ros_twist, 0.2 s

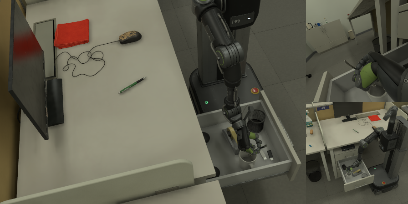R 542 -41 161, 49 71 -51, 80 -60 -7, 0, tips 19 39 96, 22 56 95, 6 50 63, -12 47 57, -25 45 52. Camera 1203 -470 1542, -61 1 -79, 19 97 -13

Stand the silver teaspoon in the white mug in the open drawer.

twist: {linear: {x: -0.005, y: 0.013, z: -0.089}, angular: {x: 0.00, y: 0.00, z: 0.00}}
gripper: {position: 0.000}
thumb: {thumb_x: 0.000, thumb_y: 0.000, thumb_z: 0.000}
index: {index_x: 0.000, index_y: 0.000, index_z: 0.000}
middle: {middle_x: 0.000, middle_y: 0.000, middle_z: 0.000}
ring: {ring_x: 0.000, ring_y: 0.000, ring_z: 0.000}
little: {little_x: 0.000, little_y: 0.000, little_z: 0.000}
